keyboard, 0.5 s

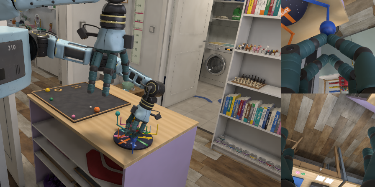R -62 182 553, 0 100 0, 30 0 96, 112, tips 19 -66 131, 19 66 131, -19 66 131, -19 -66 131. L 3 503 846, -37 92 -11, 29 0 -96, 0, tips 18 5 131, 19 -8 131, -19 -5 131, -19 6 131. Base. Camera 1400, 3 35 94, 100 -9 0

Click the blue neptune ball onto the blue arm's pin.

R> d2 w1 L> d1 r8 z27 thumb 0 23 2 index 0 -25 3 middle 0 -26 4 ring 0 24 4
